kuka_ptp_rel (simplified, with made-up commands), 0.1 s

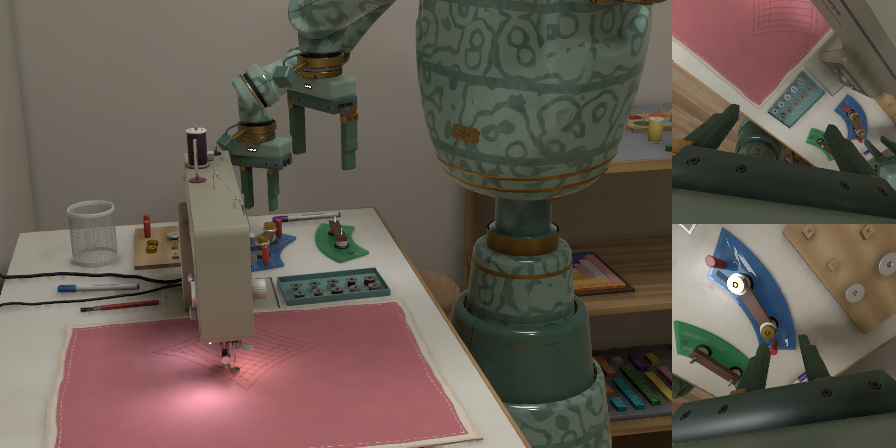R joints -2 50 -16 115 80 -108 35, 312 -355 77, -1 0 -100, 48 -88 0, 38. L joints 107 0 -116 90 -97 76 -117, 409 -43 252, 0 0 -100, 0 -100 0, 110. Torso joints 400. Base. Camera 1397 1222 696, -59 -74 -33, -78 63 -2

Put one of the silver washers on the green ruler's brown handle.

R: PTP_REL {A1 1.70, A2 -0.29, A3 0.60, A4 -3.08, A5 0.44, A6 0.35, A7 1.08}
